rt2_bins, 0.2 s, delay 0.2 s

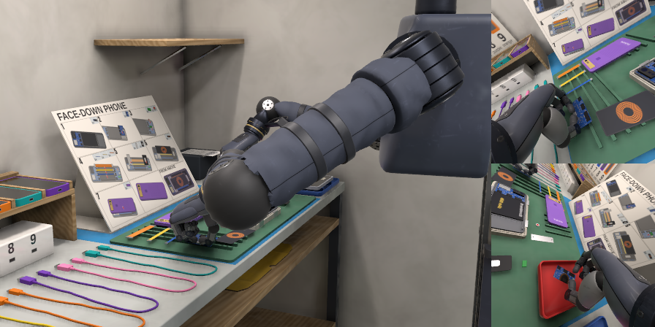R 538 -397 892, 4 4 -100, 68 73 5, 6, tips 18 32 106, 18 62 108, 6 44 74, -10 40 66, -21 39 60. L 489 47 863, 1 -21 -98, -98 18 -5, 0, tips 18 -35 106, 19 -54 108, 6 -44 63, -10 -42 56, -22 -41 51. Base. Camera 54 1215 1291, 27 -94 -20, -96 -27 0

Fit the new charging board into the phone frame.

0 128 128 128 128 128 128 238 128 128 128 128 128 128 128 128 128 128 128 128 128 128 128 128 128 132 141 126 128 255 128 128 128 128 128 128 128 128 128 128 128 128 128 128 128 128 128 128
